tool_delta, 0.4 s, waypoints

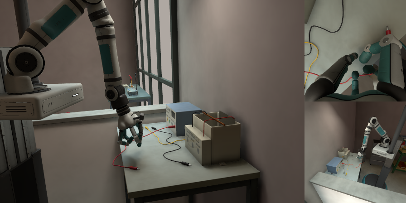R -82 401 1009, 35 93 -8, -93 36 9, 20, tips 0 0 146, 26 -9 108, 16 22 108, -16 22 108, -26 -8 108. Base. Camera 464, -1 20 98, 100 5 0

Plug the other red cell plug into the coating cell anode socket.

R585535509489504529500t500500499i500500500m500500500r500500500l500500500 B500500500
